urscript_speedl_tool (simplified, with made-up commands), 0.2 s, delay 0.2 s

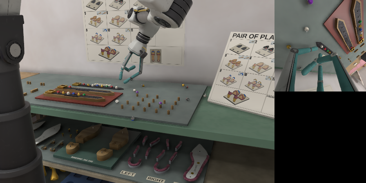R -81 307 1171, -48 87 10, -87 -49 13, 39, tips 0 -17 199, -38 -22 123, -15 9 200. Base. Camera 361, -1 30 95, 100 3 0

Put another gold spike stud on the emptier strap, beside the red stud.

speedl(in_tool([-0.112, -0.107, -0.050, 0.19, 0.02, 1.35]), a=5)
rq_move(198)
set_thumb([0.000, 0.000, 0.000])
set_index([0.000, 0.000, 0.000])
set_middle([0.000, 0.000, 0.000])
set_base([0.000, 0.000, 0.00])
